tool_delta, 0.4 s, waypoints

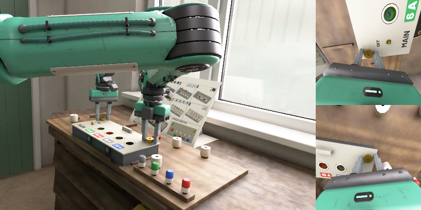R -4 285 777, 0 100 0, 90 0 -44, 33. L -213 287 991, -1 100 -1, -90 -1 -43, 33. Base. Camera 1145, 2 21 98, 100 -8 0

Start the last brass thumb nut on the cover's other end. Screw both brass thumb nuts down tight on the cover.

R500499500500500490484 L500500500500500490484 B500500500
